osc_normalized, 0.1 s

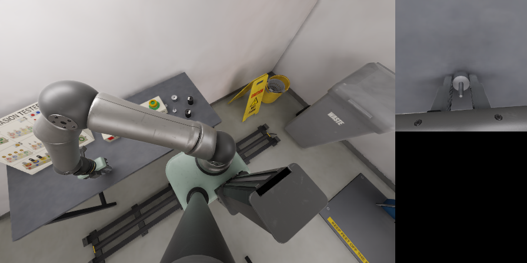R 295 493 31, 0 0 -100, 0 -100 0, 24. Base. Camera -20 120 755, 31 -20 -93, -53 -85 0

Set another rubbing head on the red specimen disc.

[0.097, -0.048, 0.078, 0.000, 0.000, 0.000, 0.67, 0.000, 0.000, 0.000]
